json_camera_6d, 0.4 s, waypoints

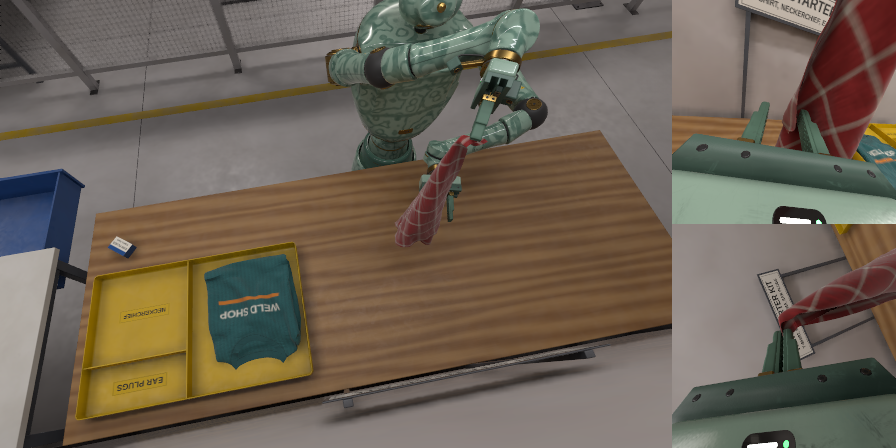R 266 -168 629, -33 94 -3, 17 9 98, 2. L 295 -22 933, -8 92 -38, -100 -7 5, 40. Base. Camera 1137, -3 -42 -91
{"right": {"position": [0.266, -0.168, 0.629], "rotation": [-0.927, -0.324, 0.191, 0.171, 0.088, 0.981], "gripper": 0.002}, "left": {"position": [0.295, -0.022, 0.933], "rotation": [-0.023, -0.386, -0.922, -0.996, -0.068, 0.053], "gripper": 0.040}, "base": [0.000, 0.000, 0.000]}

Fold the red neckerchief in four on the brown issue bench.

{"right": {"position": [0.266, -0.168, 0.629], "rotation": [-0.926, -0.324, 0.191, 0.172, 0.088, 0.981], "gripper": 0.000}, "left": {"position": [0.286, -0.002, 0.925], "rotation": [-0.023, -0.385, -0.923, -0.996, -0.068, 0.053], "gripper": 0.041}, "base": [0.000, 0.000, 0.000]}
